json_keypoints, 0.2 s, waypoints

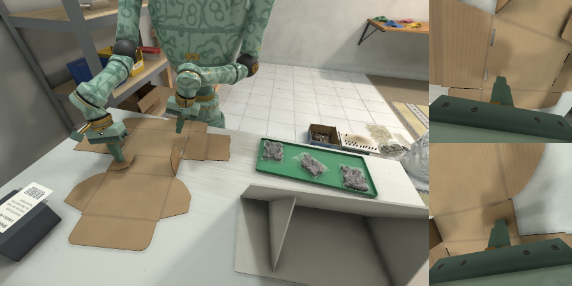R 526 -151 821, 15 22 -96, 13 -97 -21, 0. L 353 -1 840, 9 -24 -97, 13 -96 25, 0. Base. Camera 903 255 1297, -73 -15 -66, -22 98 1
{"right": {"points": [508.2, -178.1, 936.2, 524.8, -141.5, 822.7, 527.5, -160.9, 818.6]}, "left": {"points": [342.6, 28.0, 956.0, 354.7, -10.2, 842.4, 352.2, 9.0, 837.5]}, "base": [0.0, 0.0, 0.000]}

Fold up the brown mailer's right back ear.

{"right": {"points": [508.1, -179.5, 932.3, 524.3, -142.4, 818.9, 527.0, -161.7, 814.7]}, "left": {"points": [301.8, 10.2, 948.8, 306.9, -22.2, 832.9, 304.4, -2.7, 829.1]}, "base": [0.1, 0.0, 0.000]}
